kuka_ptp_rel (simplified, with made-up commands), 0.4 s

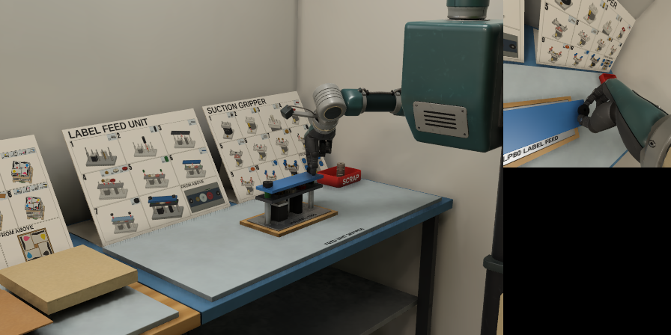R joints 54 44 -69 109 27 -98 97, 542 -179 134, 1 0 -100, 76 -65 1, 10, tips 17 29 125, 16 63 126, 7 45 63, -10 43 56, -22 41 51. Torso joints 769. Base. Camera -529 1175 597, 67 -70 -26, -72 -69 0

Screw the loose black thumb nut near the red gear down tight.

PTP_REL {A1 0.92, A2 8.21, A3 -2.37, A4 3.47, A5 3.27, A6 19.67, A7 -19.35}
GRIP(12.5)
SET_thumb({thumb_x -2.8, thumb_y -17.4, thumb_z 4.5})
SET_index({index_x -1.9, index_y 18.3, index_z 5.2})
SET_ring({ring_x 0.0, ring_y -1.8, ring_z 0.8})
